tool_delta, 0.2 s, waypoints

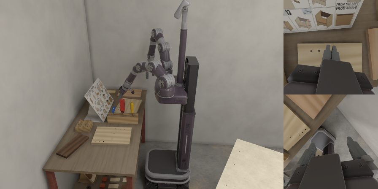R 91 901 2202, 0 100 0, 65 0 76, 94. L -222 1034 1978, -46 87 18, 38 0 93, 6. Base. Camera 1908, 0 45 89, 100 0 0

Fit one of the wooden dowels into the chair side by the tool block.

R500500500 L484502526500500501494 B500500500
